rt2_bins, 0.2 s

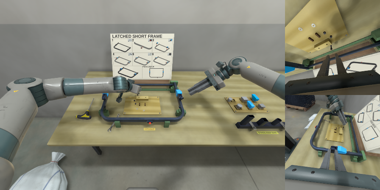R 657 -297 141, -1 72 -69, 100 0 0, 16. L 742 34 85, 64 -30 -70, 42 91 0, 23. Base. Head 0 45. Camera 138 -2 637, 70 0 -71, 0 -100 0

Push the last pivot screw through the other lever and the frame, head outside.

0 128 128 128 128 128 128 223 127 128 122 128 128 128 209 128 128 128 128 128
